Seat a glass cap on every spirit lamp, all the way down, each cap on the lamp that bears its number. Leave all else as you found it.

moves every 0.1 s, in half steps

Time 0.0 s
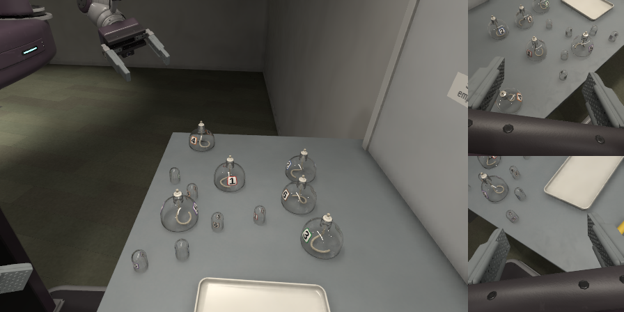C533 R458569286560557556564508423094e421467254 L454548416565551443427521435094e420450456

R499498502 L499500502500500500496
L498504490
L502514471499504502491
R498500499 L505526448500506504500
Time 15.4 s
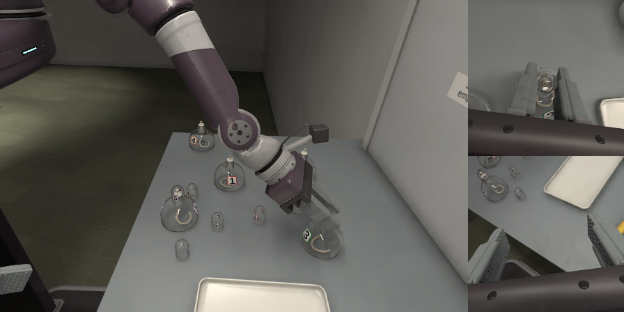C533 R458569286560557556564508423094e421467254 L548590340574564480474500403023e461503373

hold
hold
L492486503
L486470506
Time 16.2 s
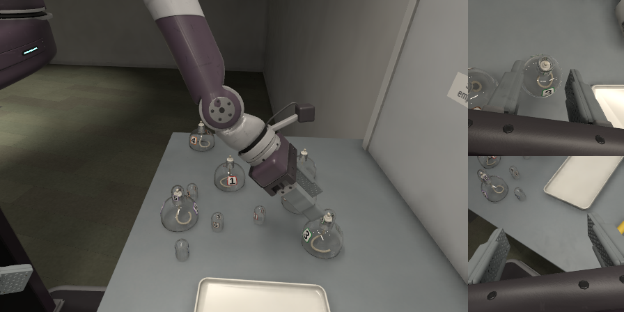C533 R458569286560557556564508423094e421467254 L538582342571569485481498402050e460487371

L422514520501474523500
L420518519500472525500
L422518520500472525500
L419520521500474525500
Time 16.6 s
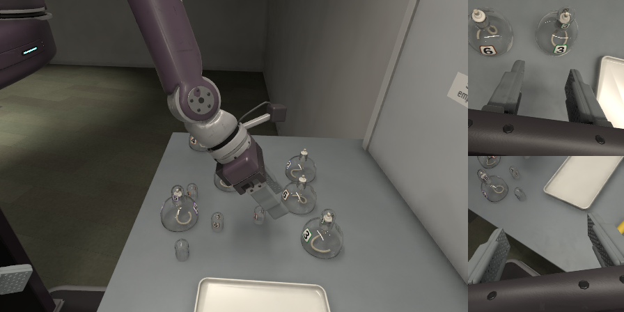C533 R458569286560557556564508423094e421467254 L524585345562579496498496400050e456480367

L417520520502474526500
L417518520502472526500
L421518517500474525500
L429516515500478522500
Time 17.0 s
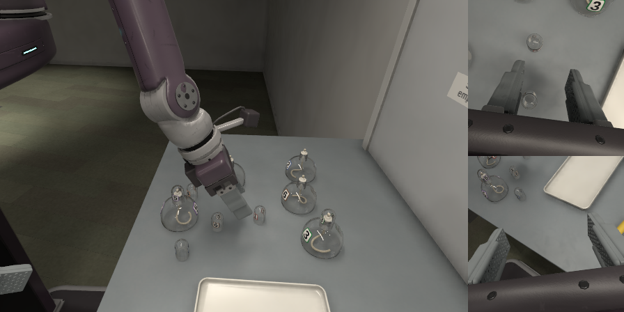C533 R458569286560557556564508423094e421467254 L508589348547588507518498402050e453477363

L443512513500482518500
L459508510501488512500
L474504507501492507500
hold
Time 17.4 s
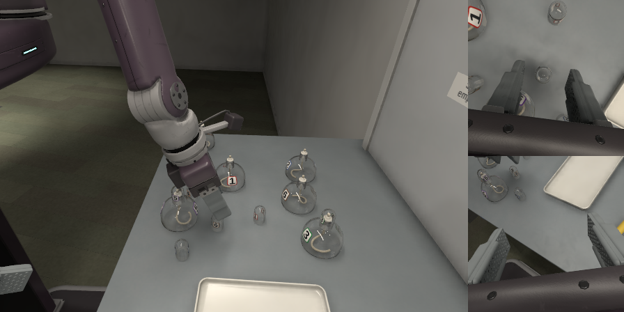C533 R458569286560557556564508423094e421467254 L497592350536593511530500405050e452476362

L495500504
hold
hold
hold
L501514503
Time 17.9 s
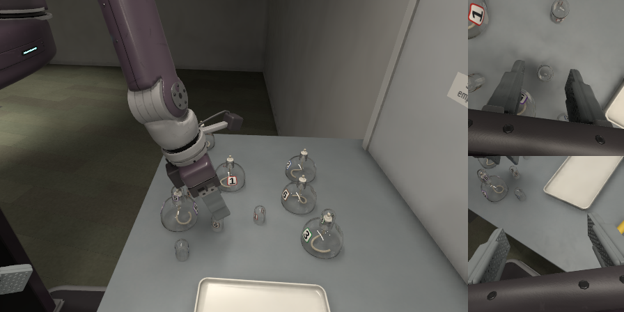C533 R458569286560557556564508423094e421467254 L497592350535593511530500405050e452476362

L504530505
L509540505
L509542505
L507536504
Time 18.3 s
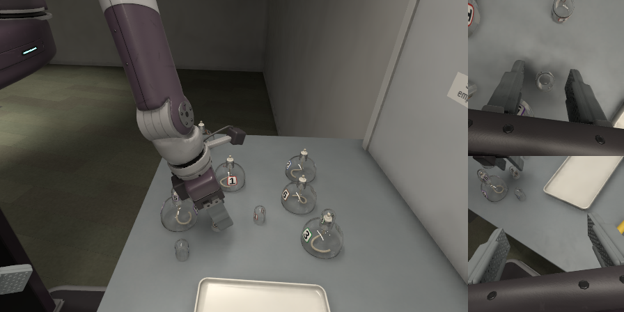C533 R458569286560557556564508423094e421467254 L499599350535593512530501405050e454484362

L505526503
L504512502
L499504502
hold
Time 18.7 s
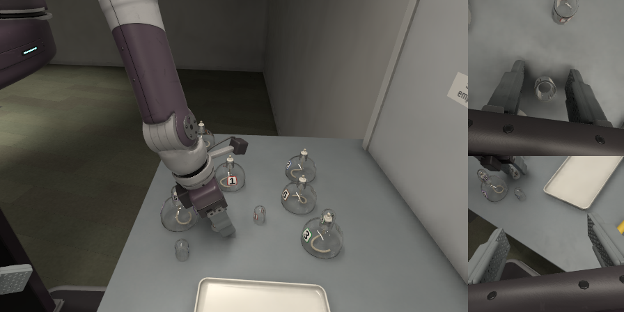C533 R458569286560557556564508423094e421467254 L500604351535593512530501405050e455488362

L497498501500500500460
L499496502500500500460
L498498504500500500461
hold
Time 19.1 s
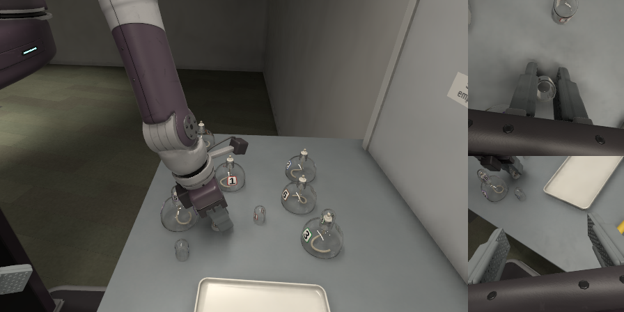C533 R458569286560557556564508423094e421467254 L500604351535593512530501405023e455488362

L497494501
L499476502
L503456504
L520438513500502500500
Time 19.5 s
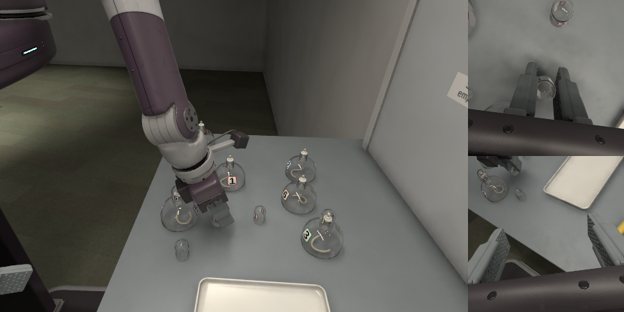C533 R458569286560557556564508423094e421467254 L500599351535593511530500405023e454483362

L542432522499504502500
L564442534499504502500
L581456540500506500500
L590462543500506500500
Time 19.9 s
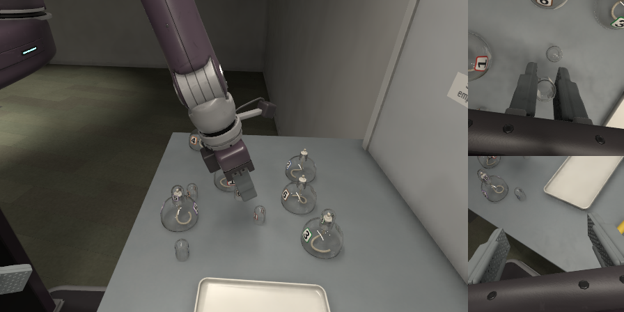C533 R458569286560557556564508423094e421467254 L511588356535593510527500404023e458476370

L589464542500506500500
L581466538500506500500
L569470532499506497500
L552476525499504497500
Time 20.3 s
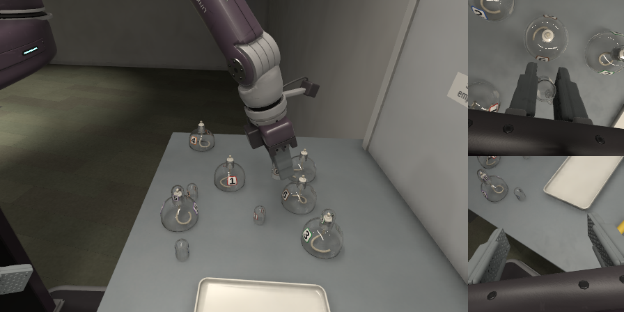C533 R458569286560557556564508423094e421467254 L529581364534593509523500403023e463479379

L532484517
L516490508501502498500
hold
hold
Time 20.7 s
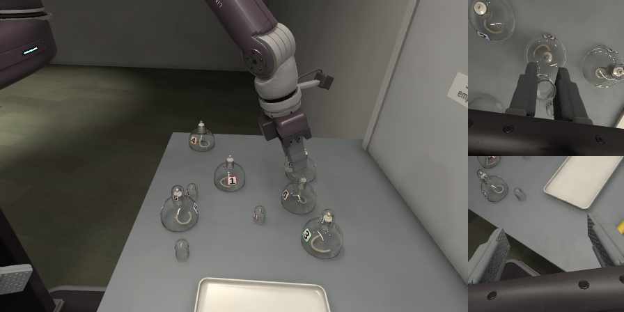C533 R458569286560557556564508423094e421467254 L536579367536593508522500402023e465481381

hold
hold
L513502505
L531508510
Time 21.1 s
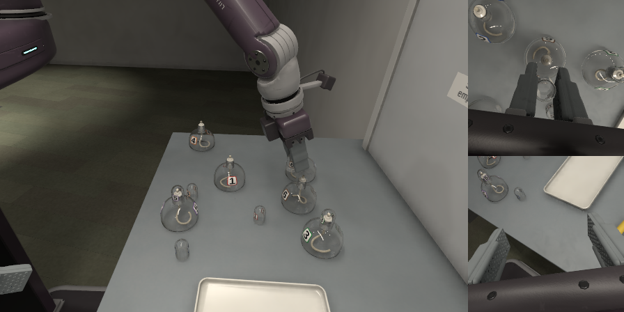C533 R458569286560557556564508423094e421467254 L537579367536593508522501402023e465482381

L537514511
L534520509
L520524506
L504526505
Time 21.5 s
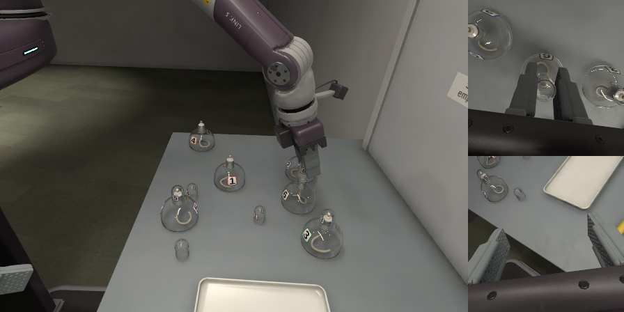C533 R458569286560557556564508423094e421467254 L544584369535593508522501402023e467494383

L499522502
L497520501
L497518501
L496520503
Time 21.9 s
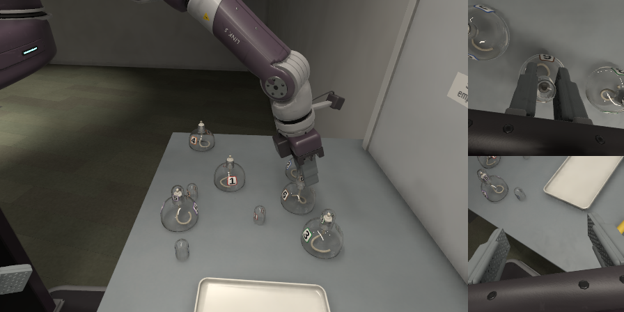C533 R458569286560557556564508423094e421467254 L544589369536593508522501402023e466499383

L499516502
L498516504
hold
L496504503
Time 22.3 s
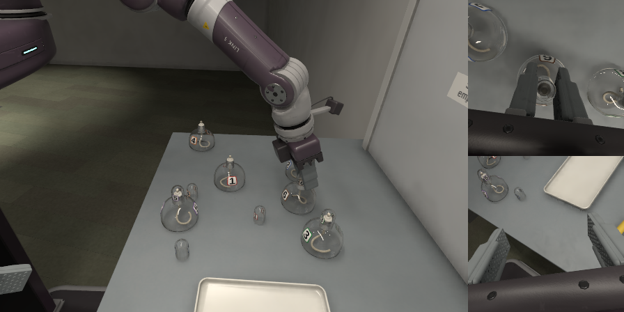C533 R458569286560557556564508423094e421467254 L544591369536593508522500402023e466503383

L496504503
hold
L496504503499500502527
hold
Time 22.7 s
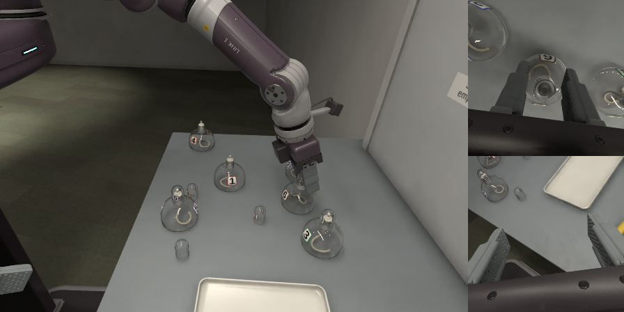C533 R458569286560557556564508423094e421467254 L544592369535593508522500402040e466503383

hold
hold
L495492502
L488476501
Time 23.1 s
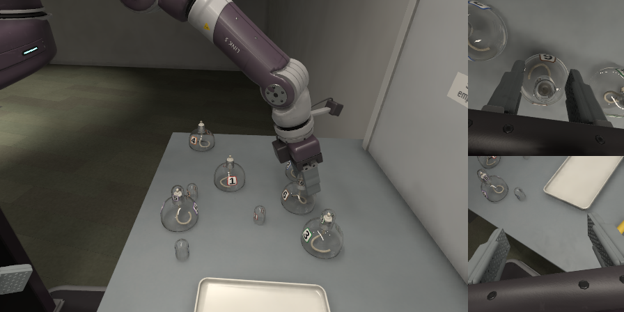C533 R458569286560557556564508423094e421467254 L544592369535593508522500402050e466503383

L480458499502500496500
L459456492502504488500
L439466483503508477500
L435484477504512475500
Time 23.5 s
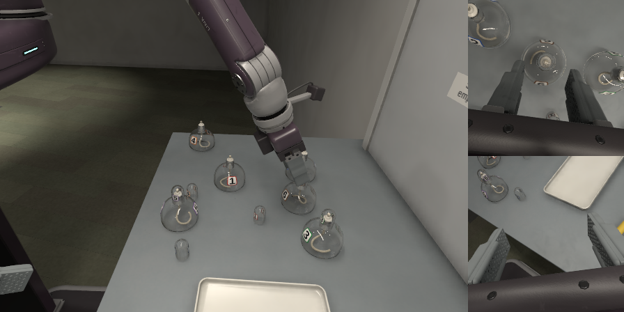C533 R458569286560557556564508423094e421467254 L537584367544589508519500402050e464484380

L442504476502512479500
L448514479500510478500
L448516479501510476500
L446514478501512473500
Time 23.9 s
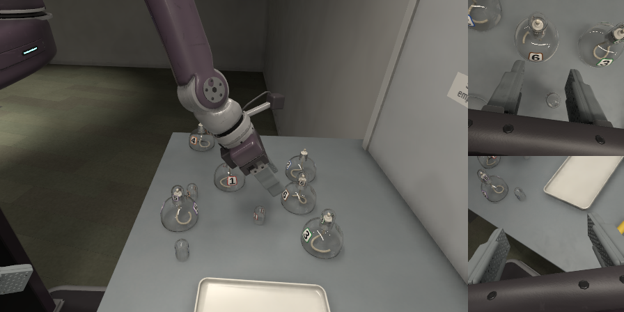C533 R458569286560557556564508423094e421467254 L524587361561579506509500400050e459480374

L442514476502512471500
L442514474502512471500
L450512478501512476500
L466510487500508482500
